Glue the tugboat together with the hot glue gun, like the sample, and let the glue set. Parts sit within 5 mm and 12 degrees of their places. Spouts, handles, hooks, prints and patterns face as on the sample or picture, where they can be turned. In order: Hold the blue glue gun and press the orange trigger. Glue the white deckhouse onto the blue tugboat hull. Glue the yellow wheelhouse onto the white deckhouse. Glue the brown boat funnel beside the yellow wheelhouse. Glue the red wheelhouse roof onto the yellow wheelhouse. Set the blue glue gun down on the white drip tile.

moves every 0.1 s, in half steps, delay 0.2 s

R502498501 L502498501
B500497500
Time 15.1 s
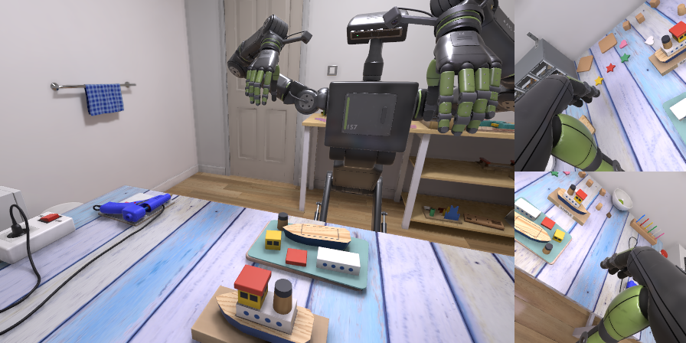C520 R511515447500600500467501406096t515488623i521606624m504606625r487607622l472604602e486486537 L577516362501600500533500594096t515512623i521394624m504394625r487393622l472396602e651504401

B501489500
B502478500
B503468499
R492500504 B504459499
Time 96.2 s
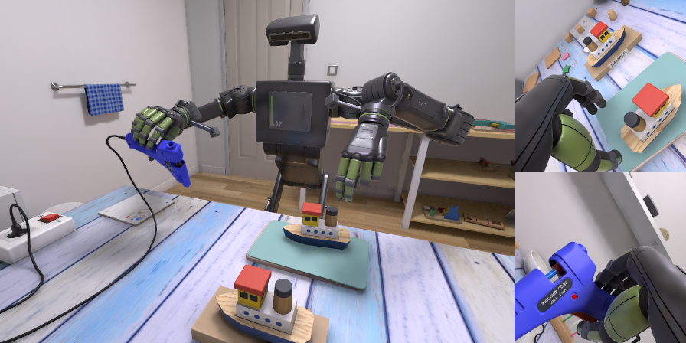C520 R440539397462561430521432430040t518510625i521563625m504565626r487568622l473566609e414546511 L553555378498600500556501583058t515490625i524416626m506417626r490459566l479461560e633530428

R455530515529506480500 L567496490500538497500
R455532515531504481500e490468510 L567496490500538497500
R455530515531504481500 L556496491500534497500e519488515
R455532515532506480500r500498500 L542498496498526499500e511490509
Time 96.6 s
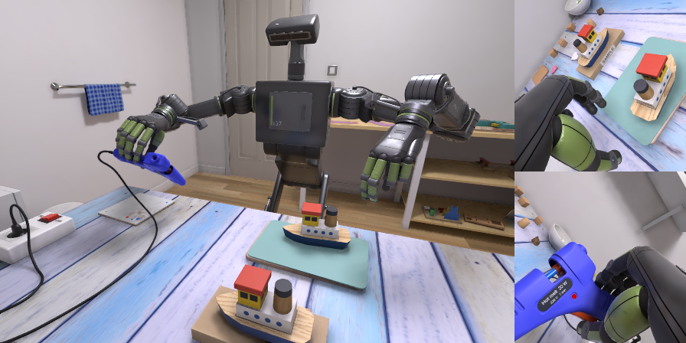C520 R430548401469580448509448415040t518510624i521564625m504566626r487568622l473566609e411540514 L567555376499600500577501563058t515490625i524416626m506417626r490459566l479461560e642530435

R455534515532506480500t499517498 L525496497498514499500
R455534515531506481500 L510498500
R452538515531506481500t499519498i500492497m500494498r500497499
R452538515529506480500t499517498m500495498
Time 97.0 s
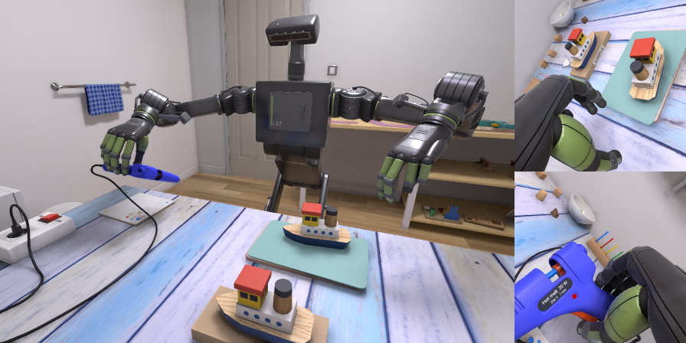C520 R421556405480593470499469405040t518510624i521564625m504566626r487568622l473566609e410534514 L575555374500600500586500550058t515490625i524416626m506417626r490459566l479461560e645528438

R451542516529506480500
R453550516530506483500t499519498r500498500
R461558512524504486500t498517498i500493498r500499500
R472564509516502490500t499519498i500492498r500498500 L502498501
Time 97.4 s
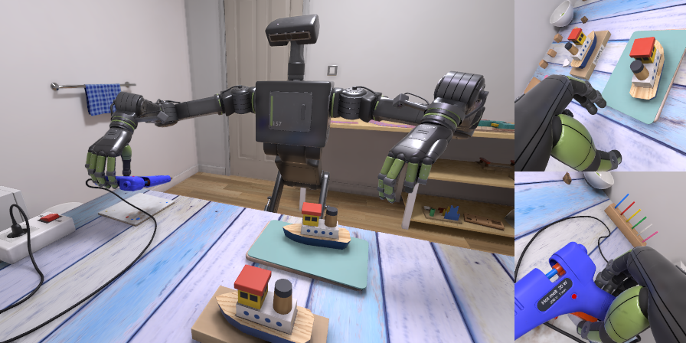C520 R410566409494600493492492401039t518510624i521564625m503565626r487568622l473566609e410534511 L575555374500600500586500551058t515490625i524416626m506417626r490459566l479461560e645528438

R485558506509502495500t499521497i500491497m500494498
R495540503t499519498i500491498m500495499
R499520502t498516498i500493498
R502508501
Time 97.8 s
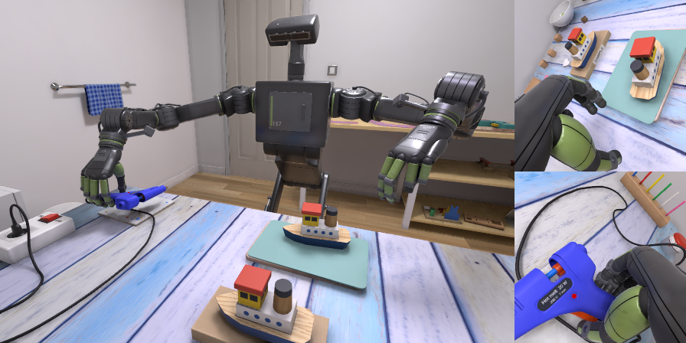C520 R405579411500600504490504401039t518511624i521564625m503566626r487568622l473566609e412537508 L575555374500600500586500551058t515490625i524416626m506417626r490459566l479461560e645528438

hold
R502496501
hold
hold
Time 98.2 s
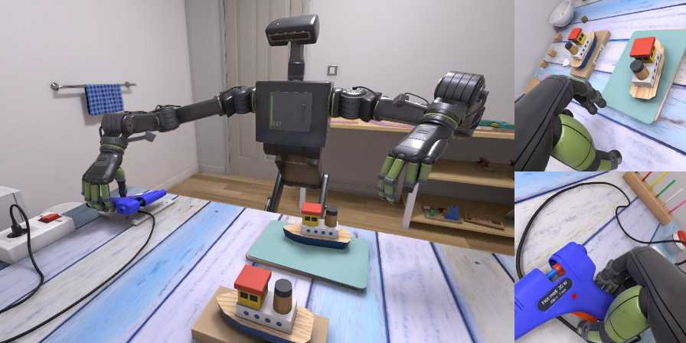C520 R406582411500600504490504401040t518510624i522564625m503566626r487568622l473566609e412538508 L575555374500600500586500551058t515490625i524416626m506417626r490459566l479461560e645528438

R500502503
R500510503
R500516503500500497500
R500516503
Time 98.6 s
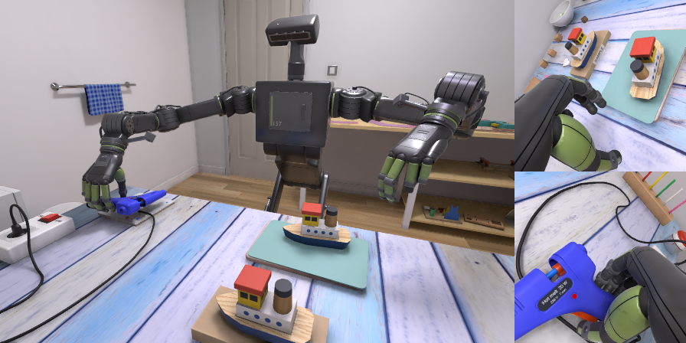C520 R405582411500600504490504401040t518510624i522564625m503566626r487568622l473566609e412538508 L575555374500600500586500551058t515490625i524416626m506417626r490459566l479461560e645528438

R500512503
R502508501
hold
hold
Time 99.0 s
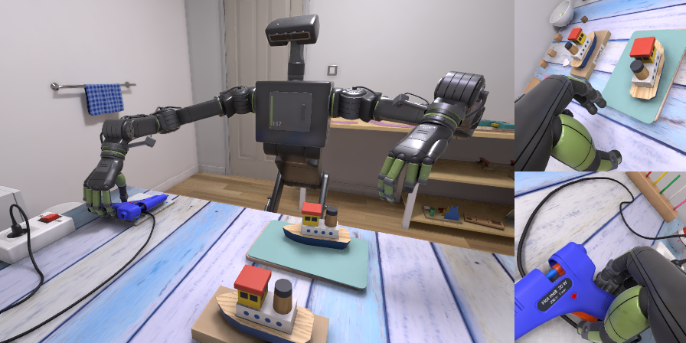C520 R405586411501600504490504401040t518510624i522564625m503566626r487568622l473566609e413540509 L575555374500600500586500551058t515490625i524416626m506417626r490459566l479461560e645528438

R500498503
hold
Rt499512499i499494498m501496499
Rt500504500i500498500m500499500r500499500
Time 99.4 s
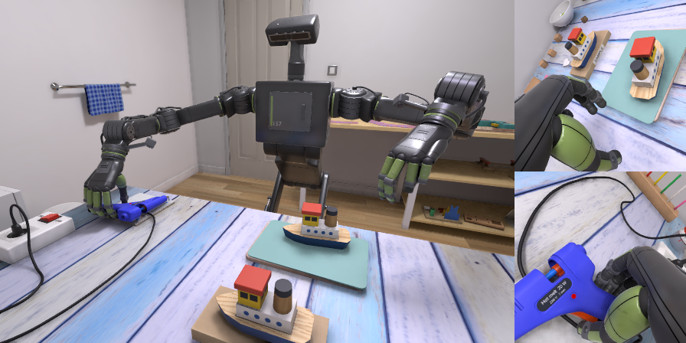C520 R406587411501600504490504401040t518510624i522564625m503566626r487568622l473566609e413540509 L575555374500600500586500551058t515490625i524416626m506417626r490459566l479461560e645528438

Rt500499500i500501500m500501500r500501500l500501500
Rt500498500i501503500m500503500r500503500l500504500
Rt499498500i500504500m500504500r500505500l500506500
Rt498492499i500521499m500517498r500518499l499519501
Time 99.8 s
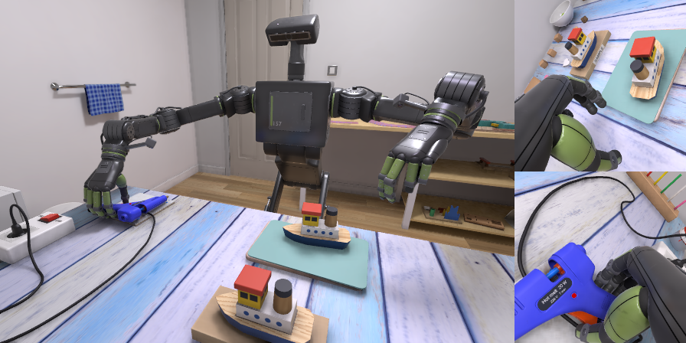C520 R406587411501600504490504401046t518506624i521566626m503568627r487570623l473567609e413540509 L575555374500600500586500551058t515490625i524416626m506417626r490459566l479461560e645528438

Rt497492499i500521499m500517498l500517501
Rt498498500i500513499m500512499r501510499
R502496501t499506500i500502500r501501500l500504499
R502486501t499509501
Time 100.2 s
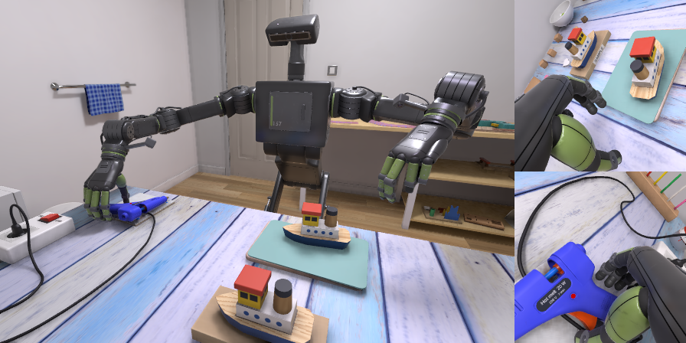C520 R406587411501600504490504401071t516499624i522586625m503584625r487587622l473586610e413540509 L575555374500600500586500551058t515490625i524416626m506417626r490459566l479461560e645528438

R502474501m501500500r500499500
R500452503
R501434506
R504422511t500501500e492464504
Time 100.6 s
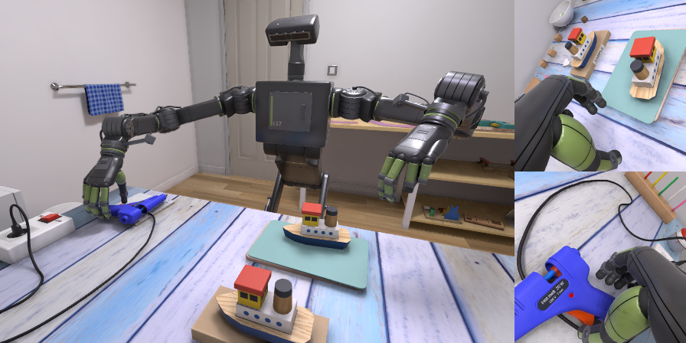C520 R406583411501600504490504401063t515507625i521586625m504586625r488586622l472588609e412539509 L575555374500600500586500551058t515490625i524416626m506417626r490459566l479461560e645528438

R508416519e491464508
R510420529
R512428530
R508448525
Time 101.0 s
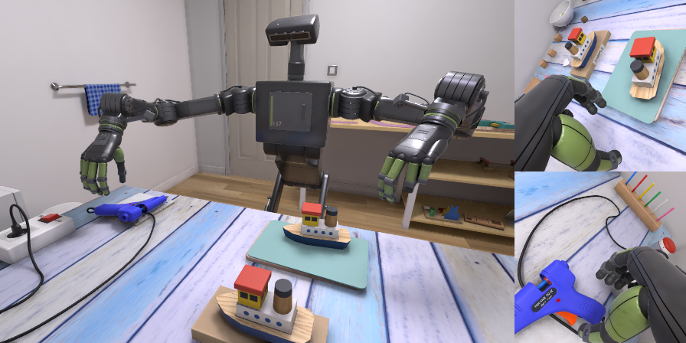C520 R407566414501600504490504401062t515508625i521585625m504586625r488586622l472588609e411533510 L575555374500600500586500551058t515490625i524416626m506417626r490459566l479461560e645528438

R506468515
R504486508
hold
hold
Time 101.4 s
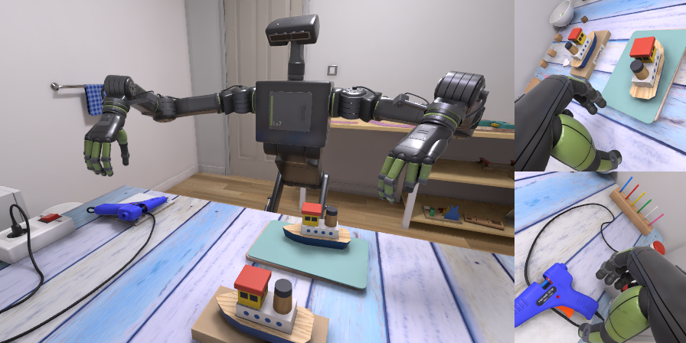C520 R408557418501600504490504401062t515508625i521585625m504586625r488586622l472588609e410529513 L575555374500600500586500551058t515490625i524416626m506417626r490459566l479461560e645528438

hold
hold
hold
hold
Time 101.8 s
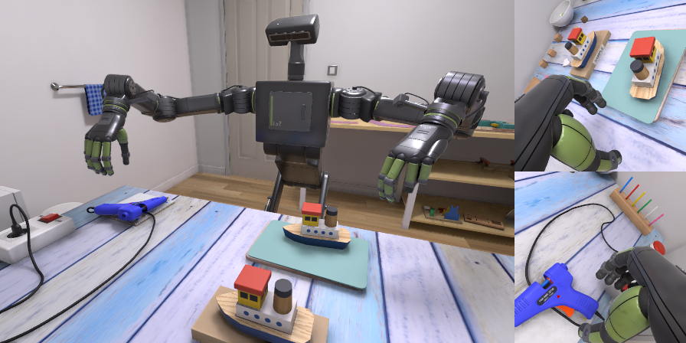C520 R408557418501600504490504401062t515508625i521585625m504586625r488586622l472588609e410529513 L575555374500600500586500551058t515490625i524416626m506417626r490459566l479461560e645528438

hold
hold
hold
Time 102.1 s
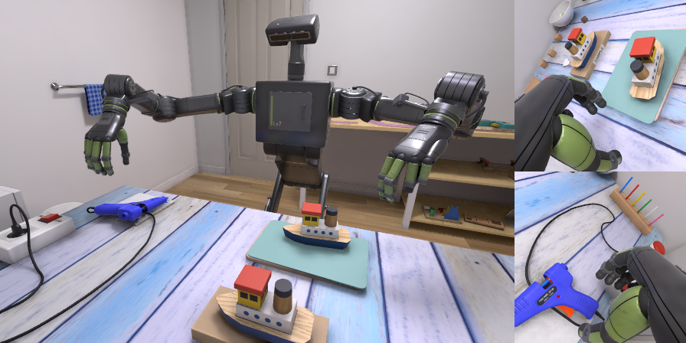C520 R408557418501600504490504401062t515508625i521585625m504586625r488586622l472588609e410529513 L575555374500600500586500551058t515490625i524416626m506417626r490459566l479461560e645528438

hold
hold
hold
hold
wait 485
done
